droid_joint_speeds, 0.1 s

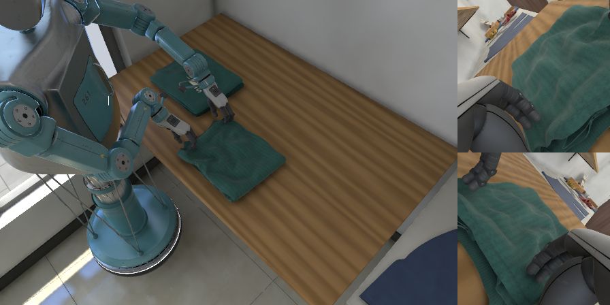R joints 31 -6 -81 83 -17 -106 102, 360 43 839, 11 -6 -99, 87 -48 13, 45, tips 15 17 124, 21 77 125, 4 77 125. L joints 42 43 -67 90 51 -31 4, 489 163 839, 9 -8 -99, -74 67 -12, 45, tips 15 -17 124, 21 -77 125, 4 -77 125. Torso joints 392. Base. Camera 579 -783 1888, -5 59 -80, 100 0 -6

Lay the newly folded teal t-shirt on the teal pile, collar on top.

[0.04, 0.00, -0.06, -0.09, 0.07, 0.07, 0.09, 0.53, 0.000, 0.000, 0.000, 0.000, 0.000, 0.000, 0.000, 0.000, 0.000, -0.01, -0.06, -0.02, -0.10, 0.01, 0.05, -0.04, 0.53, 0.000, 0.000, 0.000, 0.000, 0.000, 0.000, 0.000, 0.000, 0.000, 0.000, 0.000, 0.000, 0.00]
